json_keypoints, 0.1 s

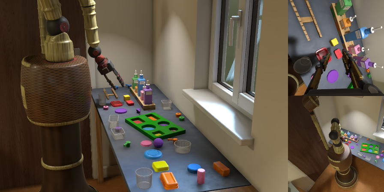R 406 123 908, 53 2 -85, 79 -38 48, 47. Camera -248 -2188 1633, 32 89 -32, 94 -34 0
{"arm": {"points": [342.7, 119.9, 1010.5, 379.2, 135.2, 892.3, 432.3, 110.0, 924.4]}}

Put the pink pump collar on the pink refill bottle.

{"arm": {"points": [320.1, 77.0, 1003.3, 321.0, 84.3, 878.9, 385.4, 84.7, 897.4]}}
